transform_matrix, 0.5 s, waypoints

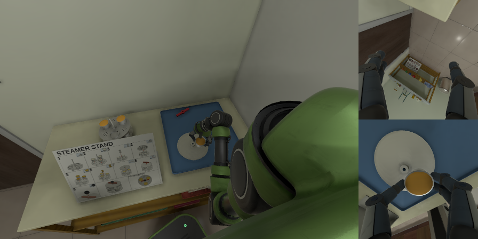R 402 -381 97, 0 -1 -100, -79 -61 1, 48, tips 0 -32 145, 12 32 146, -12 32 146. L 531 583 149, 49 31 -81, -87 19 -46, 126, tips 0 75 145, 12 -74 147, -12 -74 147. Base. Head -33 51. Camera 97 -41 849, 52 -34 -78, -54 -84 0
right matrix: 0.614 -0.789 -0.004 0.402 -0.789 -0.614 -0.009 -0.381 0.005 0.008 -1.000 0.097; gripper: 0.048; thumb: 0.000 -0.032 0.145; index: 0.012 0.032 0.146; middle: -0.012 0.032 0.146
left matrix: -0.014 -0.869 0.495 0.531 -0.933 0.190 0.306 0.583 -0.360 -0.457 -0.813 0.149; gripper: 0.126; thumb: 0.000 0.075 0.145; index: 0.012 -0.074 0.147; middle: -0.012 -0.074 0.147
base: 0.000 0.000 0.000
head: -0.576 0.898

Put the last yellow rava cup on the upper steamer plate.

right matrix: 0.885 -0.466 0.002 0.538 -0.466 -0.885 -0.002 -0.212 0.002 0.001 -1.000 0.151; gripper: 0.033; thumb: 0.000 -0.022 0.143; index: 0.012 0.023 0.145; middle: -0.012 0.024 0.145
left matrix: -0.014 -0.868 0.496 0.531 -0.933 0.190 0.306 0.583 -0.360 -0.458 -0.813 0.149
head: -0.579 0.898
